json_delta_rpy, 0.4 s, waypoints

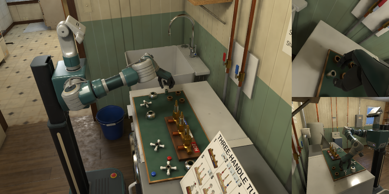R 553 175 76, 4 -2 -100, 97 -22 5, 33, tips 15 23 125, 24 71 126, 6 71 125, -10 40 66, -21 39 60. Base. Camera 296 -1163 903, 8 83 -55, 99 -13 -6

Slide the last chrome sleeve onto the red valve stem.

{"arm": {"position": {"x": 0.0, "y": 5.4, "z": -1.6}, "rotation": {"roll": 0.2, "pitch": -0.2, "yaw": 0.1}, "thumb": {"thumb_x": -0.1, "thumb_y": 0.0, "thumb_z": 0.0}, "middle": {"middle_x": -0.2, "middle_y": 0.1, "middle_z": 0.0}, "ring": {"ring_x": -0.1, "ring_y": -0.1, "ring_z": -0.1}, "little": {"little_x": 0.3, "little_y": 0.0, "little_z": 0.2}}, "base": {"forward": 0.1, "left": 0.0, "turn_left": 0.0}}
